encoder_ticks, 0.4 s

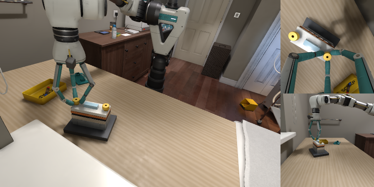R joints 117 20 -118 71 115 -77 118, 734 -136 892, 0 1 -100, 27 -96 -1, 23, tips 0 -17 200, 16 8 200, -16 11 200. Torso joints 257. Base. Camera 1042 172 1214, -80 -22 -55, -35 93 14
3374,2274,702,2855,3357,1174,3390,23,0,-17,200,16,8,200,-16,11,200,257,0,0,2048

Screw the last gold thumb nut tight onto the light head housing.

3372,2277,707,2858,3353,1171,3365,4,0,-1,194,-6,-4,191,4,-2,192,257,0,0,2048
